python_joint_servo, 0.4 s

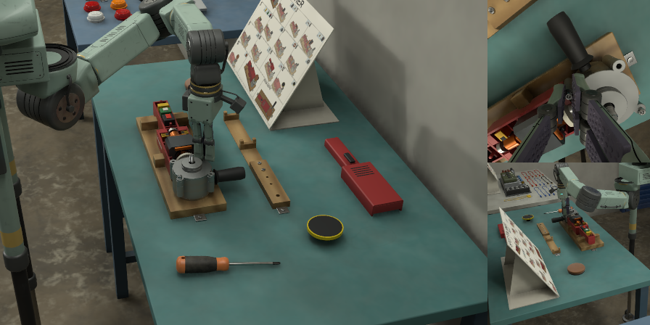R joints -37 104 68 126 65 99 -61, 532 -172 102, 0 0 -100, -54 -84 0, 8. Torso joints 618. Base. Camera 178 -1494 974, 26 79 -55, 95 -30 3
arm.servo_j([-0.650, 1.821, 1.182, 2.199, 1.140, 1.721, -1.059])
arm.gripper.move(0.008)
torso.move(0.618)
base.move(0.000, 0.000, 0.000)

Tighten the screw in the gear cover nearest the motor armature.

arm.servo_j([-0.643, 1.811, 1.178, 2.203, 1.143, 1.728, -0.508])
arm.gripper.move(0.000)
